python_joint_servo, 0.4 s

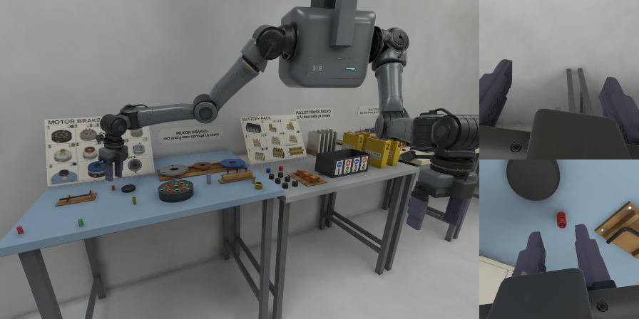R joints -17 38 88 52 -49 -73 -100, 5 -852 904, -9 -19 -98, 89 -47 1, 34. L joints 26 -10 -26 75 13 -102 14, 534 25 944, 0 0 -100, 0 -100 0, 94. Torso joints 552. Base. Camera 906 -497 1238, -94 16 -31, 17 99 0
right.servo_j([-0.299, 0.662, 1.535, 0.914, -0.860, -1.274, -1.737])
right.gripper.move(0.034)
left.servo_j([0.447, -0.171, -0.448, 1.307, 0.234, -1.786, 0.246])
left.gripper.move(0.094)
torso.move(0.552)
base.move(0.000, 0.000, 0.000)

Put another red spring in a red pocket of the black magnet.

right.servo_j([-0.338, 0.717, 1.495, 0.827, -0.827, -1.192, -1.807])
left.servo_j([0.447, -0.171, -0.449, 1.306, 0.234, -1.786, 0.247])
